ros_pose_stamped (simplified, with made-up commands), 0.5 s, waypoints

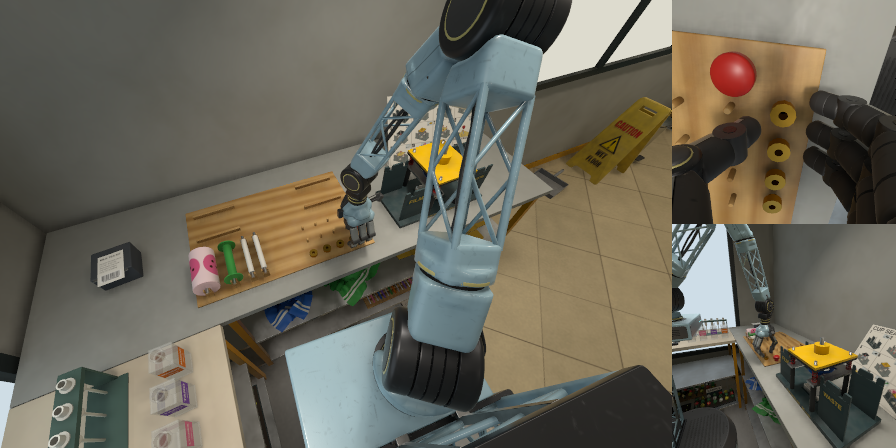R 538 -72 65, 0 1 -100, -99 -12 0, 42, tips 0 -34 176, 30 31 178, 0 31 178, -30 32 178. Base. Head -19 53. Camera 10 179 888, 57 -20 -80, -33 -94 0
pose: {position: {x: 0.5379, y: -0.0721, z: 0.0653}, orientation: {x: -0.750, y: 0.662, z: 0.004, w: 0.002}}
gripper: {position: 0.0421}
thumb: {thumb_x: 0.0000, thumb_y: -0.0340, thumb_z: 0.1757}
index: {index_x: 0.0303, index_y: 0.0314, index_z: 0.1778}
middle: {middle_x: 0.0000, middle_y: 0.0314, middle_z: 0.1782}
ring: {ring_x: -0.0303, ring_y: 0.0316, ring_z: 0.1779}
base: {forward: 0.0000, left: 0.0000, turn_left: 0.000}
head: {pan: -0.335, tilt: 0.927}

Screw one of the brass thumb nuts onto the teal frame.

pose: {position: {x: 0.5403, y: -0.0717, z: 0.0288}, orientation: {x: -0.749, y: 0.663, z: 0.003, w: 0.001}}
gripper: {position: 0.0420}
thumb: {thumb_x: 0.0000, thumb_y: -0.0340, thumb_z: 0.1758}
index: {index_x: 0.0303, index_y: 0.0318, index_z: 0.1779}
middle: {middle_x: 0.0000, middle_y: 0.0321, middle_z: 0.1778}
ring: {ring_x: -0.0303, ring_y: 0.0321, ring_z: 0.1781}
